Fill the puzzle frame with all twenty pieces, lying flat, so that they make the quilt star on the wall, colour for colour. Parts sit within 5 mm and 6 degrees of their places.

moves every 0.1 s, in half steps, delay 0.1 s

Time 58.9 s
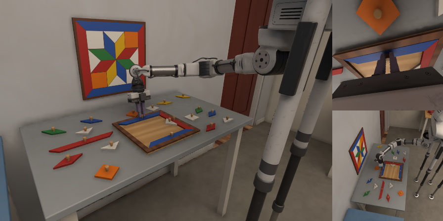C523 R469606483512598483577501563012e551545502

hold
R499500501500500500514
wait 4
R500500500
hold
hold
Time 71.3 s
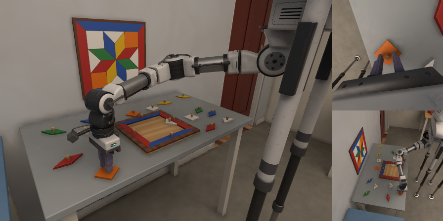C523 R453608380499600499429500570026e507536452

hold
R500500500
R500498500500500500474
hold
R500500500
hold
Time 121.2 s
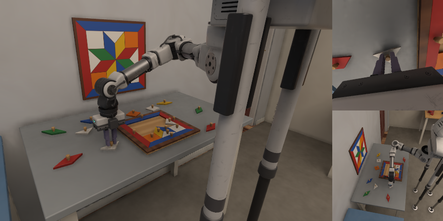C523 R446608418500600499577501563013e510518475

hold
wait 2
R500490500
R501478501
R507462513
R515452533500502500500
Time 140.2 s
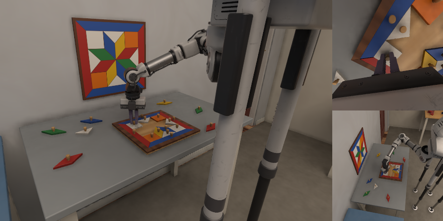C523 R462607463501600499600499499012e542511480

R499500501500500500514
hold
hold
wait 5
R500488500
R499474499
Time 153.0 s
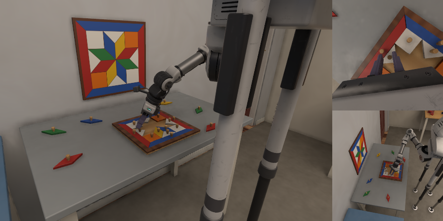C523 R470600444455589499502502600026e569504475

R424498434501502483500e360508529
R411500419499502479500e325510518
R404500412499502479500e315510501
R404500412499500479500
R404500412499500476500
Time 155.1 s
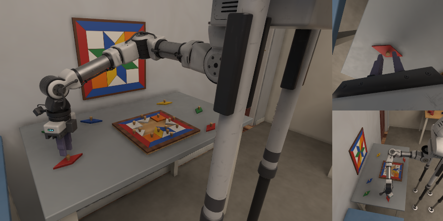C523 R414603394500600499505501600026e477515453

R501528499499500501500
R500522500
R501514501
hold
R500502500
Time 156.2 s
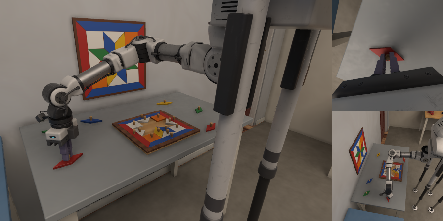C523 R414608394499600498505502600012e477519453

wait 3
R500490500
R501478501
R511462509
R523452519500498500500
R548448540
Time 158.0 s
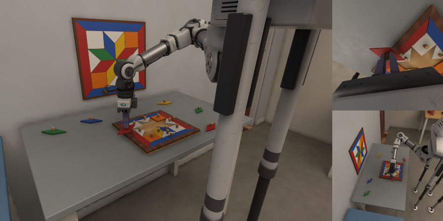C523 R463595433499600498496502600012e530502478

R594512574500496500500
R573522558500496500500
R551532540
R526534522
R511526509
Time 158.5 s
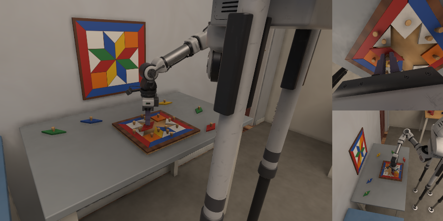C523 R481600447498600498492502600012e557500477

R501516501
R499508499
R499504501
hold
R500500500
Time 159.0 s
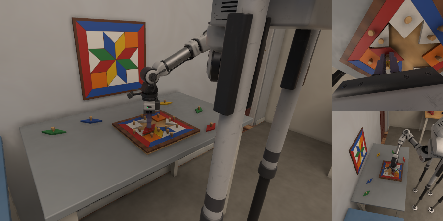C523 R482603448499600498492502600012e557502477

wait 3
R500502497500498500500
R500506497
R500508497
R501510499
R499510496
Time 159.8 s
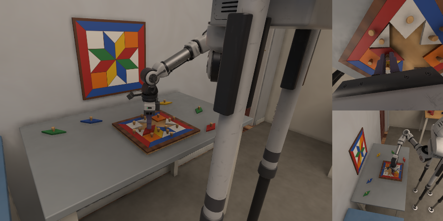C523 R482604448498600498492502600012e557503477

R497512494
R497510497
R499508499
hold
hold
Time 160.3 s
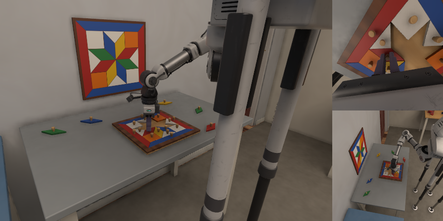C523 R481606447499600498492501600012e556505478

R500500500500500500514
hold
hold
hold
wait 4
R500488500
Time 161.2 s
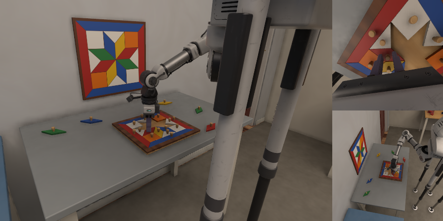C523 R481606447499600498492501600026e555505478

R499476499
R492464500
R480464499
R453476500500502503500
R422490499498504504500
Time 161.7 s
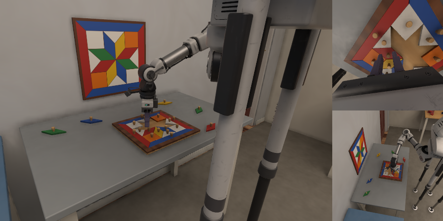C523 R479600447498600498492501600026e555501477

R394498498500504506500
R374498497501504507500
R366500497500504508500
R366500497500504508500
R366500497500504508500
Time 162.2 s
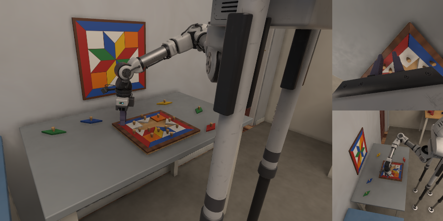C523 R450599446493600498495502600026e534506479

R364500498500506508500
R364500498500506508500
R367500499501504507500
R367498499503504509500
R364500498501504510500
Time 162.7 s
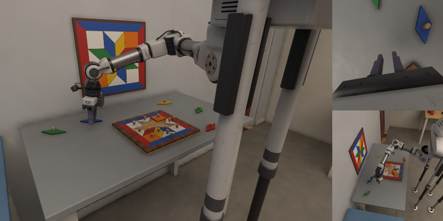C523 R415599445487599498499502600026e508513474

R364502498501504510500
R367504499501506510500
R377506500
R391508501501504507500
R421510500
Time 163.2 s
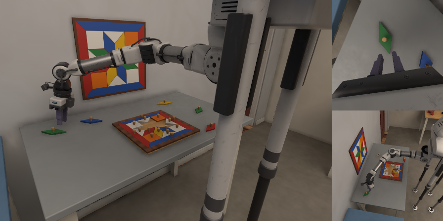C523 R382600445481598499503502600026e483521459

R450510503503502506500
R476506503
hold
hold
hold
hold
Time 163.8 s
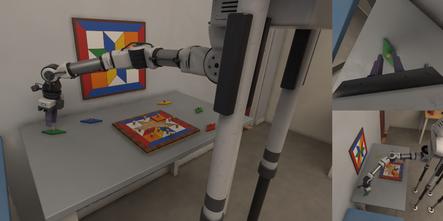C523 R373601445478598500504501600026e474525450

R501510501
R501520501
R501528501
R500528500
R500522500
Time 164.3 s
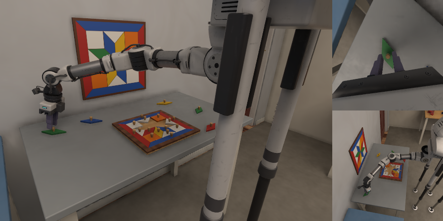C523 R373605445478598500504501600026e474527450

R500514500
hold
R500504500
R500500500499500499474
hold
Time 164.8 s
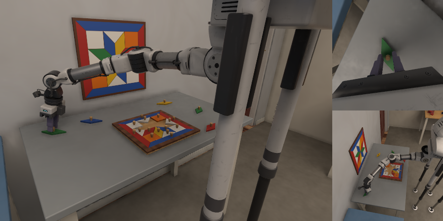C523 R373608445478598500504501600026e473529449

R500500500
hold
hold
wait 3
R500490500
R503478500
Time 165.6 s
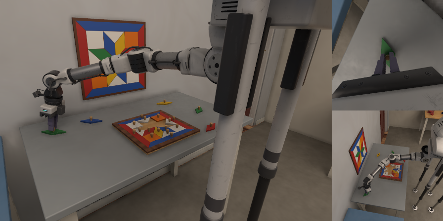C523 R373608445479598499504502600012e473529449

R514462503
R531452504500498500500
R561448506500496500500
R590452509500494500500
R616468515500492500500
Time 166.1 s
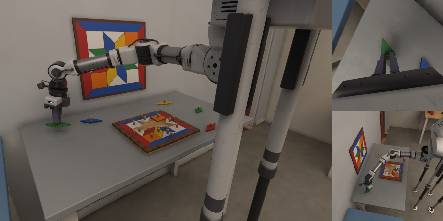C523 R382598446478598500503501600012e480522456

R628482514499490499500
R634496514499490499500
R635500513499490499500
R637502514499490499500
R635500516499490499500
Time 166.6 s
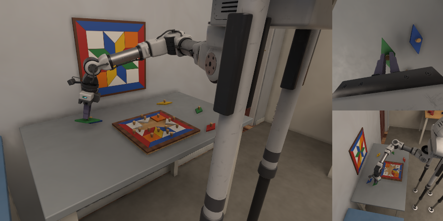C523 R415594449478598498494501600012e508513474

R635500516499490499500
R635500516499490499500
R635502513499490499500
R635502513499490499500
R631508514501490499500
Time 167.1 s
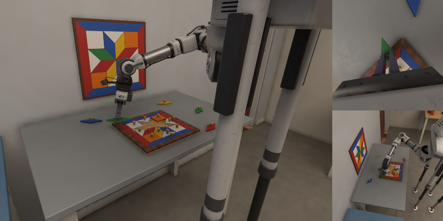C523 R449594453478598495486502599012e540508480

R620514514500492500500
R594524510499494499500
R565530508499496499500
R534532504
R514528500501498499500
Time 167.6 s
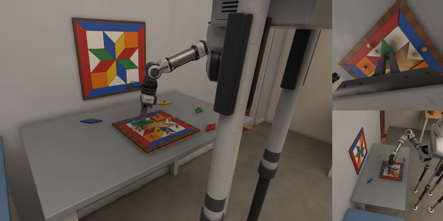C523 R473599455479598494480502598012e566506476

R503518500
R500510500
hold
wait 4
R499502501
R499504501
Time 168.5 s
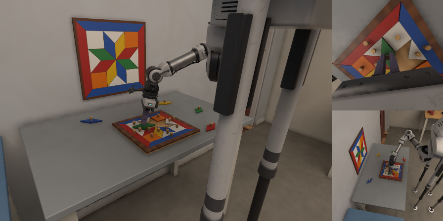C523 R474602455479598495480501598012e567508476

R499508501
R500510500
R499510499
R497510497
R497510497
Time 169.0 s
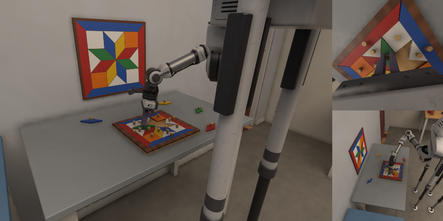C523 R474604455479598495480501598012e566509476

R500508500
R500504500
hold
hold
R500502500500500500514
hold
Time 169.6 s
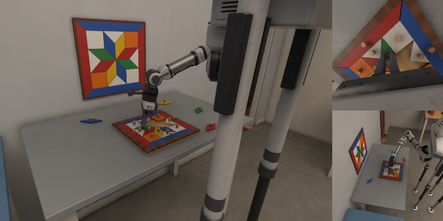C523 R474606455479598495480501598012e565510477

hold
hold
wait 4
R500488500
R499476501
R491466503
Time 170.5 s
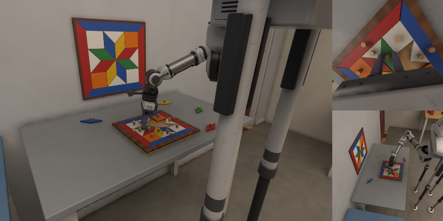C523 R474605455479598495480501598026e566510477

R479464506499500499500
R449474515499502496500
R419488524502502493500
R390498529503502492500
R374500536502502490500
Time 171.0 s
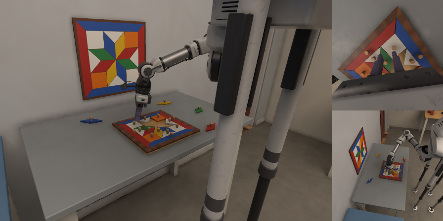C523 R464599458482598495481502598026e557507478

R366500538503502489500
R364500540503502489500
R364502540503502489500
R367504540503502489500
R376508537505502490500
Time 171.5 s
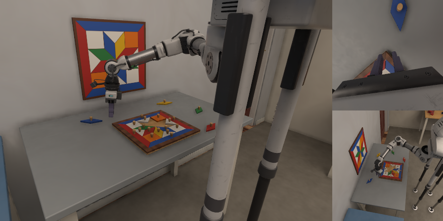C523 R431599468492600497482502598026e521513478

R389512533504502493500
R417514526503500494500
R448512518
R477506511501500499500
hold
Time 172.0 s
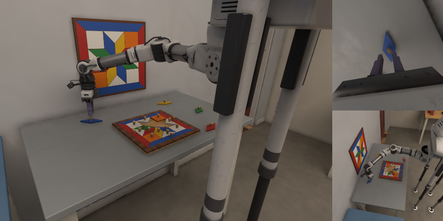C523 R406601475499600498483502599026e494520467

R499502501
hold
hold
hold
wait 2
R501510501
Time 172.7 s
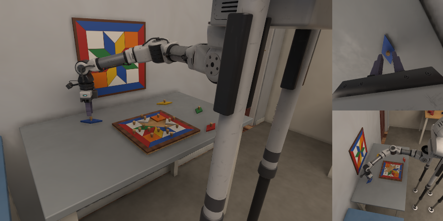C523 R405602475499600499483501599026e492521466

R501520501
R500528500
R500528500
R500522500
R500514500
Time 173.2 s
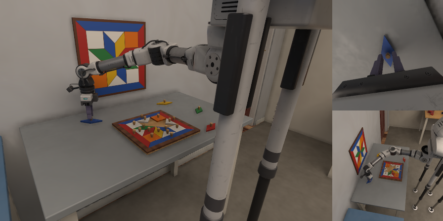C523 R405607475499600498483501599026e492524466

R500506500
R500502500
R500500500501502501474
hold
R500500500500500500500
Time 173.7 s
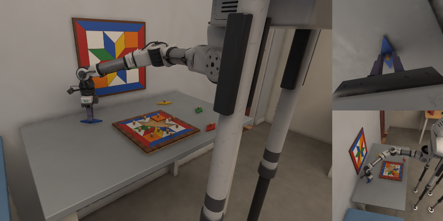C523 R405609475499600499484501599026e492525466

hold
hold
hold
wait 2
R500490500
R501478499
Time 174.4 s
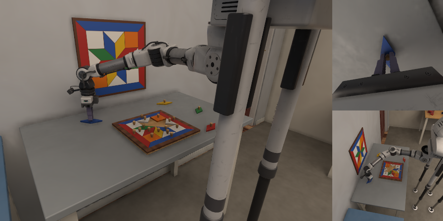C523 R405609475499600499484501599012e492525466

R513460499500504500500
R530452497500508500500
R557448493500514500500
R584454490500520500500
R609468488499528499500
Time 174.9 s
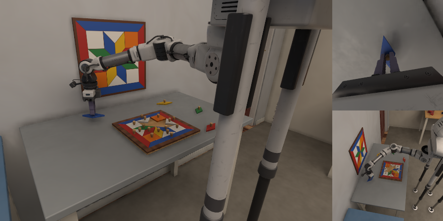C523 R411599474498600499489501599012e499517470

R625482484499532499500
R632494483499534499500
R635500483499534499500
R635502483499534499500
R632502483499532499500
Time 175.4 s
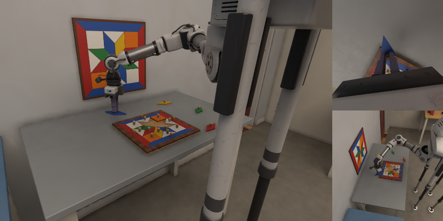C523 R442594471498600500516501599012e527506478

R625506484499530499500
R614514487499528499500
R588524489499522499500
R561532492500516500500
R531532495500508500500
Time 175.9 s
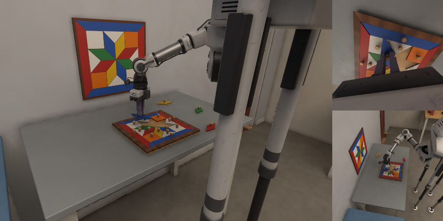C523 R471597467499600499540501592012e553500477

R513528499
R501516501
R500510500
hold
hold
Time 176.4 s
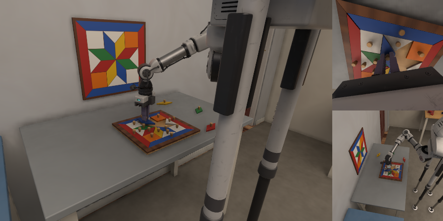C523 R476603467499600499543501590012e555502478

hold
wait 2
R500502500500502500500
R500504500
R499508499
R499510499
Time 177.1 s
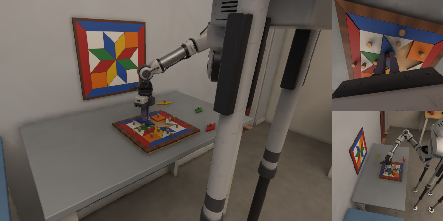C523 R476604466499600499544501590012e555503478

R499512501
R498510504
R499508501
R500508500
hold
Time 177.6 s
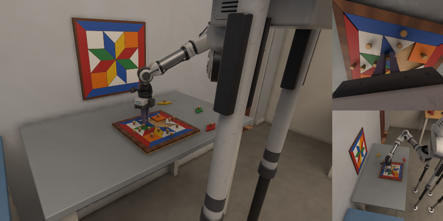C523 R475606466499600499544501590012e554504478

hold
hold
R500500500500500500514
hold
hold
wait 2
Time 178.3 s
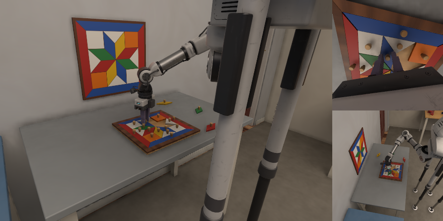C523 R475607466499600499544501590026e554505478

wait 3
R500488500
R500474503
R503464509
R506464521
R514474550
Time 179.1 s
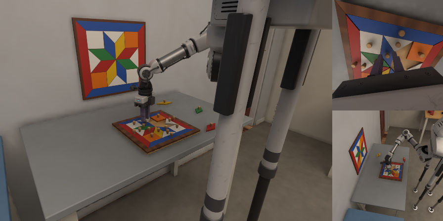C523 R475602467499600500544501590026e555502477

R521488581
R530498611
R536500626499500499500
R538500634
R538500634
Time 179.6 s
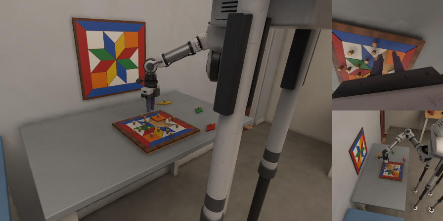C523 R481599489499600499544501590026e562502476

R540500636
R538500634
R538502634
R537506633501502499500
R534510624
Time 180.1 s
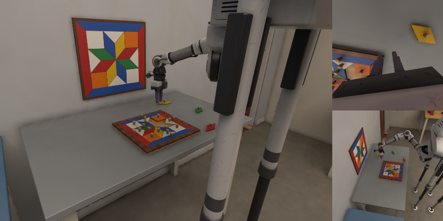C523 R491599524499600499544502590026e562510478

R530514611
R521514581
R511512553
R505508526
hold
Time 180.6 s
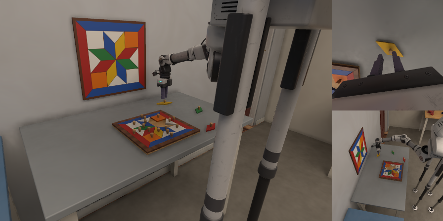C523 R497602548499600499545502589026e551520480

R499502501
hold
hold
R500508503
R500518503
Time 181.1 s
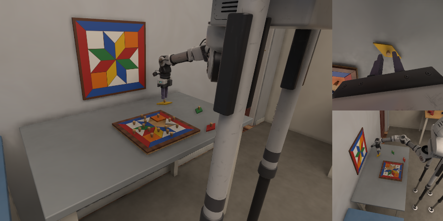C523 R497603549499600499545501589026e550520480

R500526503500500503500
R500526500
R500520500
R500514500
hold
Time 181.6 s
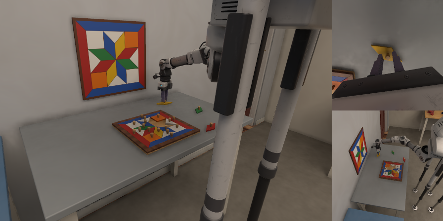C523 R497608550498600499545501589026e549524480

hold
R500500500500500500474
hold
hold
hold
hold
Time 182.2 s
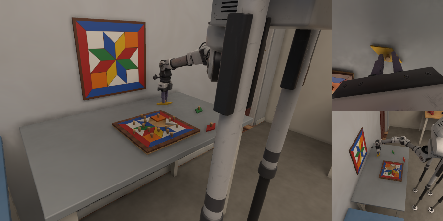C523 R497609550498600500545501589015e549524480

hold
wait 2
R500488500
R499476499
R498462489500494500500
R495452477500486500500
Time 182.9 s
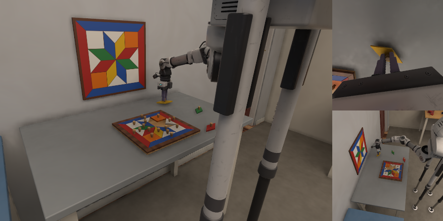C523 R497606550498600500545501589012e550523480

R492448453500474500500
R487454430500460500500
R480470403500444500500
R478484386499434499500
R476494375497428500500
